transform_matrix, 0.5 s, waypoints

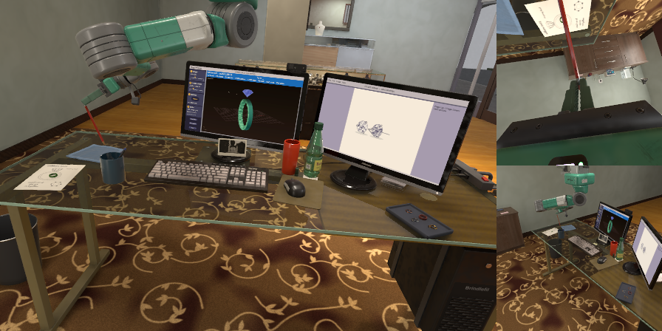R 468 -33 281, 80 23 -55, -26 96 2, 6. Base. Camera -103 968 528, 2 -92 -40, -100 -5 7
matrix: -0.535 -0.262 0.803 0.468 -0.127 0.965 0.230 -0.033 -0.835 0.021 -0.549 0.281; gripper: 0.006
base: 0.000 0.000 0.000

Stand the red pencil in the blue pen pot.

matrix: -0.538 -0.265 0.800 0.443 -0.132 0.964 0.230 -0.039 -0.833 0.017 -0.554 0.211; gripper: 0.000
